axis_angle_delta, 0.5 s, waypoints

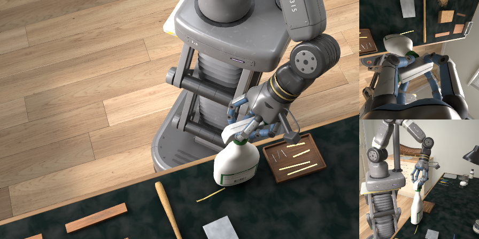R 337 190 268, 34 -36 -87, -6 -93 36, 31, tips 0 -21 122, 22 0 122, 0 23 122, -22 0 122. Camera 773 320 1155, -39 -25 -88, -46 89 -5

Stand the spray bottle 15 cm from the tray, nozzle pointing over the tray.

position: -0.1 -0.1 -1.0; rotation: 0.01 0.00 -1.00 1.6; gripper: 1.6; thumb: 0.0 2.2 -1.3; index: -3.1 0.0 -2.0; middle: -0.1 -3.2 -2.1; ring: 3.2 0.0 -2.0
